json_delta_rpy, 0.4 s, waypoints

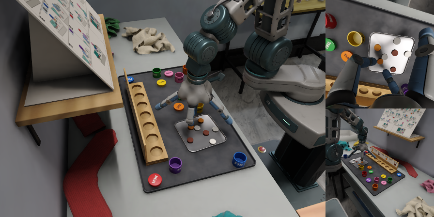R 491 -2 63, 1 0 -100, 54 84 0, 29, tips 0 -25 157, 122 0 140, 0 24 157, -122 0 140. Base. Camera 746 526 650, -20 -70 -69, -96 28 -1

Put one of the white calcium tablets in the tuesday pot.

{"arm": {"position": {"x": -69.8, "y": 32.5, "z": 6.3}, "rotation": {"roll": 0.2, "pitch": 0.2, "yaw": 27.3}, "grip": 0.19, "thumb": {"thumb_x": 0.0, "thumb_y": -0.4, "thumb_z": 0.0}, "index": {"index_x": 1.6, "index_y": 0.0, "index_z": -1.9}, "middle": {"middle_x": 0.0, "middle_y": 1.2, "middle_z": 0.2}, "ring": {"ring_x": -2.0, "ring_y": 0.0, "ring_z": -1.9}}}
